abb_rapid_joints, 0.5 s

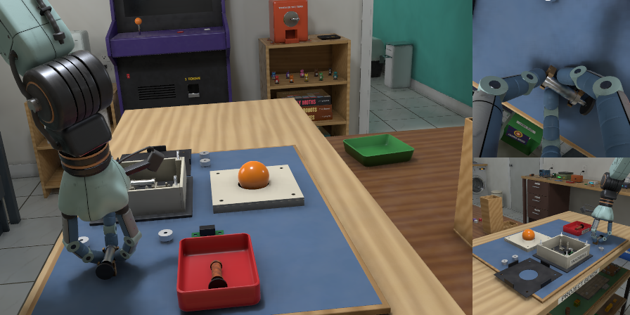R joints 27 32 102 23 48 45, 426 -170 32, 0 25 -97, 1 -97 -25, 16, tips 0 -16 147, 14 8 147, -14 8 146. Torso joints 256. Base. Camera 583 -799 388, 4 94 -35, 100 -7 -6
MoveAbsJ [27.5,32.0,101.9,23.3,47.6,44.8], vmax, fine, tool0;
g_MoveTo 16.1;
Set_thumb [0.0,-15.6,146.7];
Set_index [14.1,7.9,146.8];
Set_middle [-14.3,8.2,146.5];
Set_torso [256.2];
Set_base [0.0,0.0,0.0];

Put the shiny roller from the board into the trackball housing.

g_MoveTo 0.0;
Set_thumb [0.0,4.6,135.3];
Set_index [-11.4,-6.2,129.6];
Set_middle [9.9,-5.6,130.2];
Set_base [-0.1,-0.2,0.0];
